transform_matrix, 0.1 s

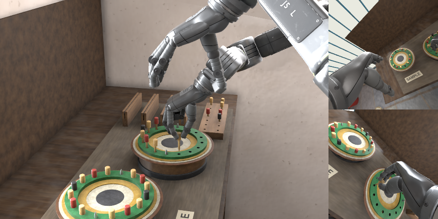R 464 47 149, 3 0 -100, 99 13 3, 5, tips 14 36 124, 24 55 125, 6 58 125, -10 41 61, -21 40 55. L 414 319 394, 0 0 -100, -100 5 0, 96, tips 15 12 123, 21 -106 124, 4 -106 125, -13 -107 122, -28 -104 102. Base. Camera 347 998 620, 15 -91 -39, -99 -16 0
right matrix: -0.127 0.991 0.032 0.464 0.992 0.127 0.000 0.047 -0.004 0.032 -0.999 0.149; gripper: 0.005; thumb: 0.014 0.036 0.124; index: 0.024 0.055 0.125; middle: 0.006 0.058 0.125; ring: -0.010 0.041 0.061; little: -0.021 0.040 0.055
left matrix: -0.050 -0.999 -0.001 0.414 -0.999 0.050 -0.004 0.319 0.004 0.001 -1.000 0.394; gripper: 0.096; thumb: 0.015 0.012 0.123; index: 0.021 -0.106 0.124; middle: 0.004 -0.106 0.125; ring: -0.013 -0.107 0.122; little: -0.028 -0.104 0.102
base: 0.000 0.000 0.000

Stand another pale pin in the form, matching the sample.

right matrix: -0.127 0.991 0.032 0.465 0.992 0.127 -0.001 0.047 -0.005 0.032 -0.999 0.143; gripper: 0.000; thumb: 0.015 0.041 0.123; index: 0.023 0.053 0.125; middle: 0.006 0.056 0.124; ring: -0.010 0.041 0.060
left matrix: -0.050 -0.999 -0.001 0.414 -0.999 0.050 -0.003 0.319 0.003 0.001 -1.000 0.394
